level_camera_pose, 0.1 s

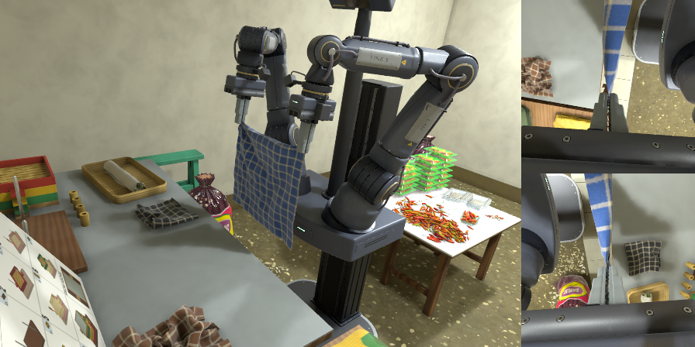R -40 278 1054, -11 99 -8, -79 -13 -59, 2. L 123 277 833, -11 99 -8, 79 13 59, 2. Base. Camera 1390, 3 39 92, 100 -7 0
R490570514489599492421487441002 L531569458489599492579513559002 B500500500

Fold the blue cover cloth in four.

R490570514489599492421487441000 L531569458489599492580513559000
